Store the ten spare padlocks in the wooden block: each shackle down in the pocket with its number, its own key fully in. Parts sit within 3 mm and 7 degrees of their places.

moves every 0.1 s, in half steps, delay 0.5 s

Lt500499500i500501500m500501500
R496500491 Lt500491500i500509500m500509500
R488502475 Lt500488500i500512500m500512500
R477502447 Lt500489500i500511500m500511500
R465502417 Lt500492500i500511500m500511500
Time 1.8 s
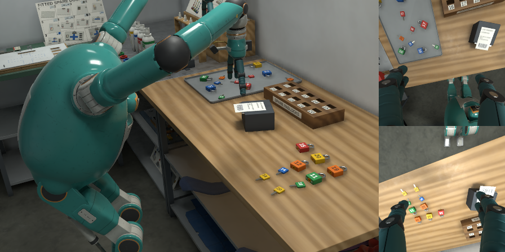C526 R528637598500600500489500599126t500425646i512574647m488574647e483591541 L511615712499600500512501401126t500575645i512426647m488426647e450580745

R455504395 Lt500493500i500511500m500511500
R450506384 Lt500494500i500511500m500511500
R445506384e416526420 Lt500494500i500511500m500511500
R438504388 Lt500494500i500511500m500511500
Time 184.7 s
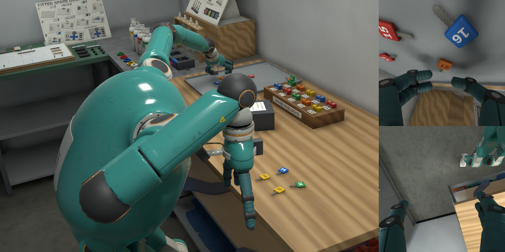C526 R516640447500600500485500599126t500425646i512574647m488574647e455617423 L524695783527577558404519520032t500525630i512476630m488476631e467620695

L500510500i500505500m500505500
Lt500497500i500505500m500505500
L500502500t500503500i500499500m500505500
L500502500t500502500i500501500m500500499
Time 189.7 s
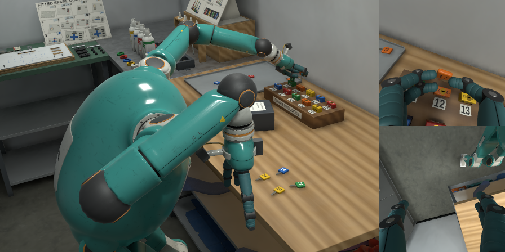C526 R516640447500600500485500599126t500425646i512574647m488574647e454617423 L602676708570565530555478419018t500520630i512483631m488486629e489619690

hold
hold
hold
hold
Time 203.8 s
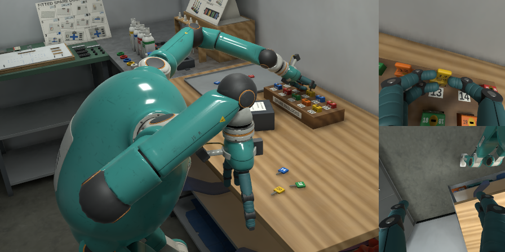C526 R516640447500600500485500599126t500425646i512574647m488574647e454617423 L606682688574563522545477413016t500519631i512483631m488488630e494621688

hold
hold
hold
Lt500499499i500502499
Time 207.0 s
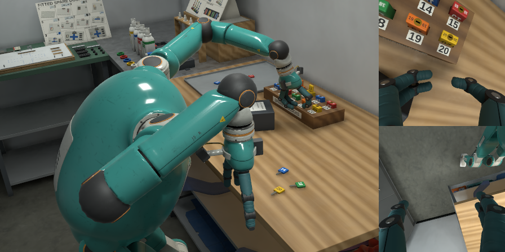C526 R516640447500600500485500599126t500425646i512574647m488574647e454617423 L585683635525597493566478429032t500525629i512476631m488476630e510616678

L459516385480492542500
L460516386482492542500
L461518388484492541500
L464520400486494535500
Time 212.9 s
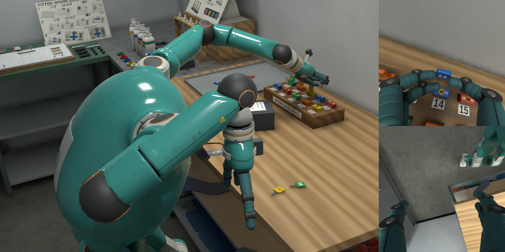C526 R516640447500600500485500599126t500425646i512574647m488574647e454617423 L616675679571564530554478419015t500518630i512482631m488490630e505618681

L497504493
L493506486502502499500
L490510478501504497500
L488512475501506497500
L490512483
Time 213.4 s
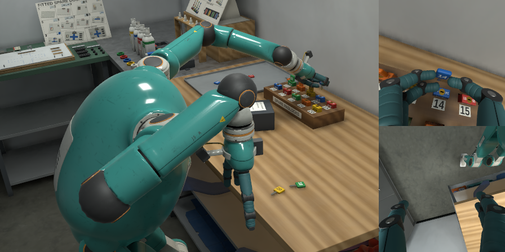C526 R516640447500600500485500599126t500425646i512574647m488574647e454617423 L616676679571564530554478419016t500518630i512482631m488489630e506618681

L494508492500502500500
L498504496500502500500
hold
hold
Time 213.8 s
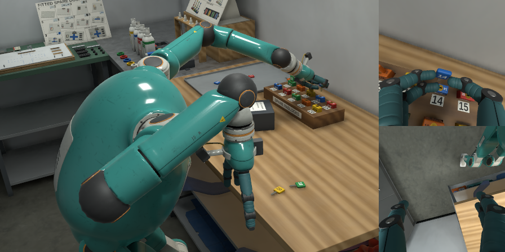C526 R516640447500600500485500599126t500425646i512574647m488574647e454617423 L614677676572563529553478418016t500518630i512482631m488489630e505619682

L500500500
hold
hold
hold
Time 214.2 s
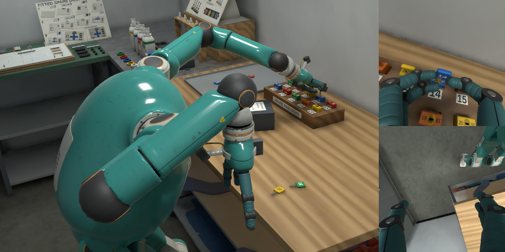C526 R516640447500600500485500599126t500425646i512574647m488574647e454617423 L613679673573563527550478416016t500518630i512482631m488489630e505620682

L500502500
L501506502e502498499
L501510502e504500498
L500510500499500498500e502504499
L499508498e500502500
L501510497500502500500
L502514499
L502510499
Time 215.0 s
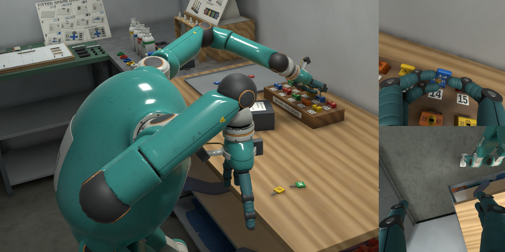C526 R516641447500600500485500599126t500425646i512574647m488574647e455617423 L613680673573563527550478416016t500518630i512482631m488489630e505620682

L501510497
L500510496500502500500
L501510497
L501508497
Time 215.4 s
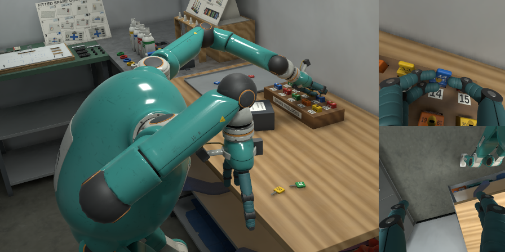C526 R516640447500600500485500599126t500425646i512574647m488574647e455617423 L613682673573562527549478416016t500518630i512482631m488489630e505620682

hold
hold
hold
Lt500499499i500502499
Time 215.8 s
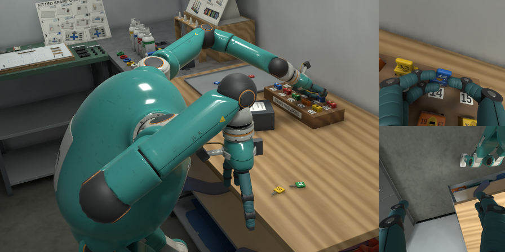C526 R516640447500600500485500599126t500425646i512574647m488574647e455617423 L613684672574562526549478416016t500518630i512482631m488489630e506621682

Lt500499500i500501500
Lt500502500i500498500m500498500
Lt500503500i500497500m500497500
Lt500505500i500495500m500495500
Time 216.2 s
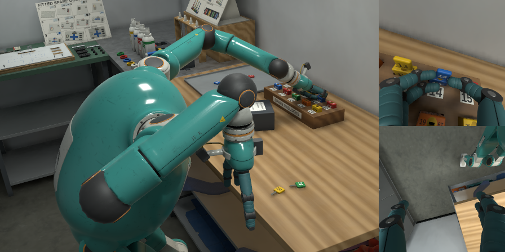C526 R516640447500600500485500599126t500425646i512574647m488574647e455617423 L614685672574562526549478416016t500518630i512482631m488489630e506622682

Li500495500m500491501
Li500498500
hold
Lt500500499m500497500
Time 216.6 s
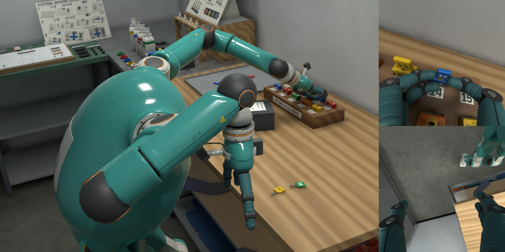C526 R516640447500600500485500599126t500425646i512574647m488574647e454617423 L614685672574562526549478416018t500520630i512481631m488488630e506622682

Li500501500
L498498501
L498496501
L496486500
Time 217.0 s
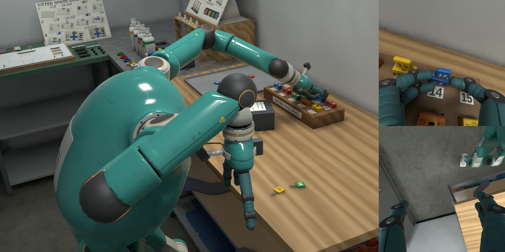C526 R516640447500600500485500599126t500425646i512574647m488574647e454617423 L614685672574562526549478416028t500523630i512477631m488480631e506622682

L494474496
L494458496
L497440499
L500428500
L505422502
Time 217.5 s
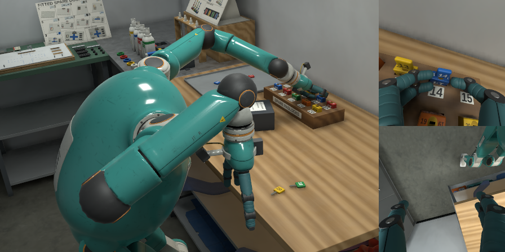C526 R516640447500600500485500599126t500425646i512574647m488574647e455617423 L613685672574562526549478416028t500523629i512478631m488478630e506622682

L508432503e496472495
L507452501e499476494
L503472501
L501488502
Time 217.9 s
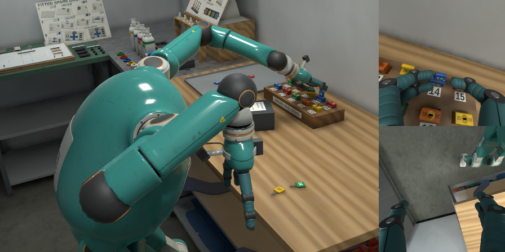C526 R516640447500600500485500599126t500425646i512574647m488574647e455617423 L612673672574562526549478416028t500523629i512478631m488478630e502616683

hold
hold
hold
B499501499
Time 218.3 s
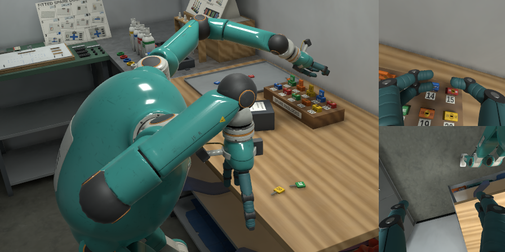C526 R516640447500600500485500599126t500425646i512574647m488574647e455617423 L613661672574563526549478416028t500523629i512478631m488478630e502611682

B497504495
B494510488
B491515482
B489519477
B487523472
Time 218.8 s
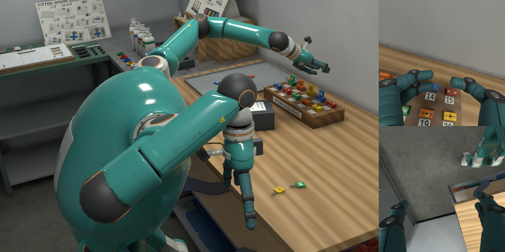C526 R516640447500600500485500599126t500425646i512574647m488574647e455617423 L613660672574563526549478416028t500523629i512478631m488478630e502611682

B484528467
B482531463
B481533460
B480535457
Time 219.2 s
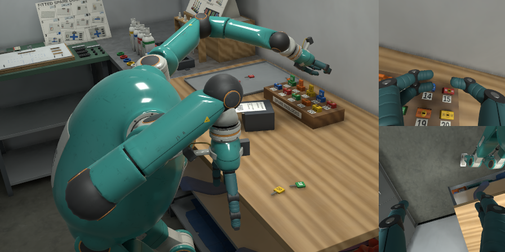C526 R508640449500600500489500599126t500425646i512574647m488574647e447617426 L615660670575563523545478414028t500523629i512478631m488478630e503611684

B479537456
B479537456
B479537456
B480536456
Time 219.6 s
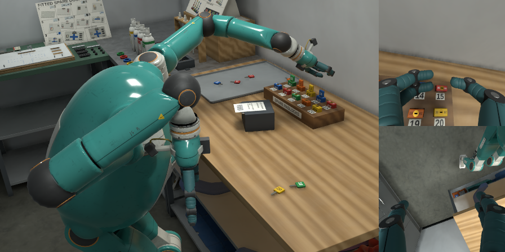C526 R484640456500600500501500600126t500425646i512574647m488574647e420617442 L617660662577563514535478409028t500523629i512478631m488478630e509611690

B480535458
B481533461
B483530465
B485526468
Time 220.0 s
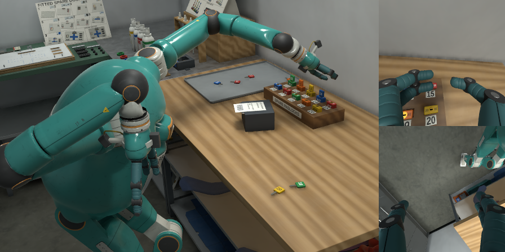C526 R463640465500600500513500599126t500425646i512574647m488574647e400617457 L619660654578563505523478405028t500523629i512478631m488478630e514611694

B487522473
B490518478
B492513484
B495508490
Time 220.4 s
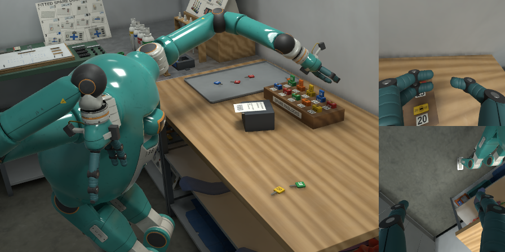C526 R441640479500600500526500597126t500425646i512574647m488574647e377617478 L620660646578563495511478403028t500523629i512478631m488478630e521611699

B498504495
hold
hold
hold
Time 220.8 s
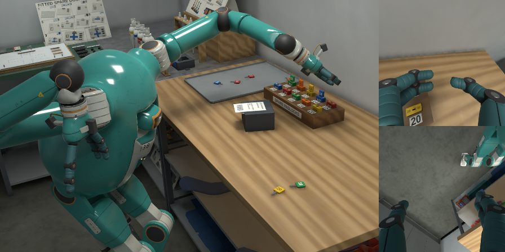C526 R429640488500600500533500594126t500425646i512574647m488574647e364617494 L620660641577563489504478403028t500523629i512478631m488478630e526611701

hold
L492502515503500505500t500502500i500498500m500498500
L480506532503500512500
L464512559505500520500
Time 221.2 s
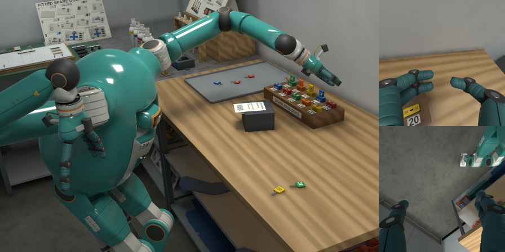C526 R427640489500600500534500594126t500425646i512574647m488574647e361617497 L620660640577563488502478403028t500523629i512478631m488478630e527611702

L450516581508502527500
L440520597509502533500
L435522601511502537500
L434522604512502539500
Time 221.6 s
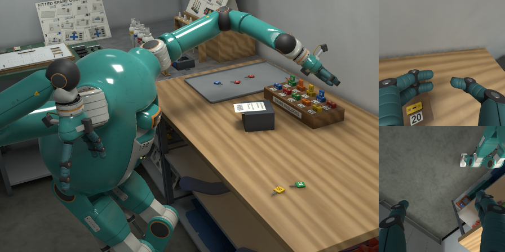C526 R427640489500600500534500594126t500425646i512574647m488574647e361617497 L619661642575565488503479402030t500524629i512477631m488477631e526611703

L434524604512502539500
L435526606512502539500
L435526606510502540500
L435524606510502540500
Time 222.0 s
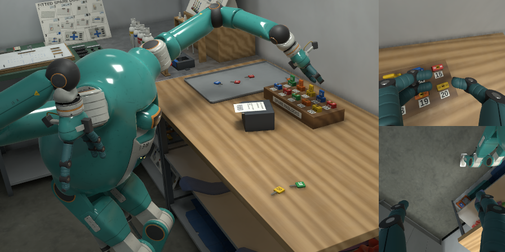C526 R427640489500600500534500594126t500425646i512574647m488574647e361617497 L607665660559580492506486401032t500525629i512476631m488476631e519610713

L437524605512502539500
L437526605511502537500
L435526606509502538500
L433526607510502540500
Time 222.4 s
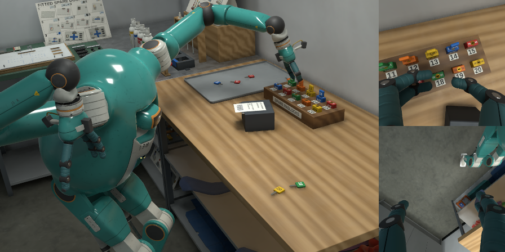C526 R427640489500600500534500594126t500425646i512574647m488574647e361617497 L591670683534594498507496400032t500525629i512476631m488476631e509610722

L434526604510502540500
L437528605509502538500
L435528606509502538500
L434528604510502540500
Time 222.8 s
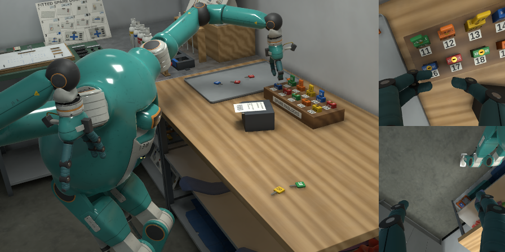C526 R427640489500600500534500594126t500425646i512574647m488574647e361617497 L576676707506600505505505400032t500525629i512476631m488476631e503611727

L434528604509502538500e518512491
L434530604509504538500e524512486
L440528597508504536500e530522484
L450532581507502530500
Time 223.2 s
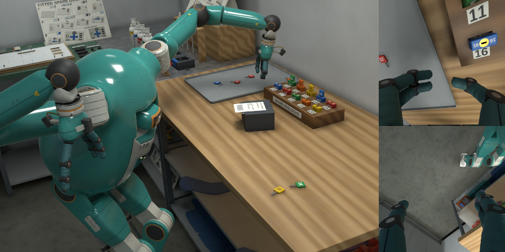C526 R427640489500600500534500594126t500425646i512574647m488574647e361617497 L561682730477597511501511401032t500525629i512476631m488476631e501612729

L462538560506502522500
L479532534505502511500
L491522513503500505500
L497510504501500502500
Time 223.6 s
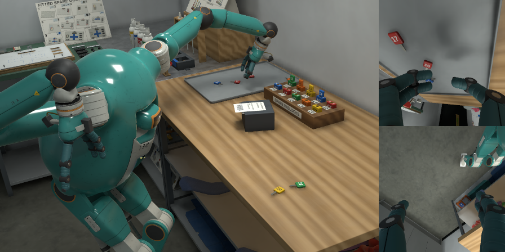C526 R427640489500600500534500594126t500425646i512574647m488574647e361617497 L546688753450585517495516401032t500525629i512476631m488476631e505615727

hold
hold
hold
hold
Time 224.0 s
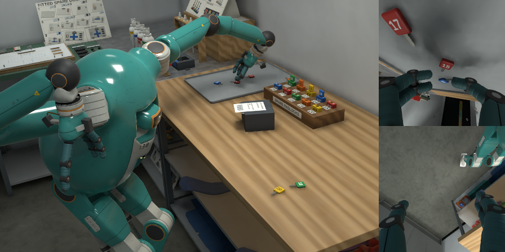C526 R427640489500600500534500594126t500425646i512574647m488574647e361617497 L538694764439577520492519402032t500525629i512476631m488476631e511621724

L501508497500502500500
L497514495
L497518495500502500500
L498520496t500495501i500505500m500504500
L499518498499502498500t500494501m500505500
L500512500t500495500i500505500m500505500
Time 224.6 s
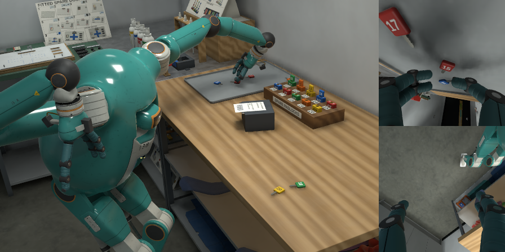C526 R427640489500600500534500594126t500425646i512574647m488574647e361617497 L538695764439577520491519402032t500525629i512476631m488476631e511623724

Lt500497500i500505500m500505500
Lt500498500i500505500m500505500
Lt500498500i500505500m500505500
Lt500501499i500501500m500500499
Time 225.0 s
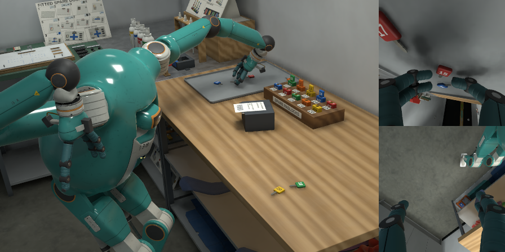C526 R427640489500600500534500594126t500425646i512574647m488574647e361617497 L538699764439576521490519402030t500524629i512477631m488477631e512623724

Lt500499498i500502499m500500499
Lt500498498i500503498m500500499
Lt500496498i500505498m500502499
L501494497t500497499i500504499
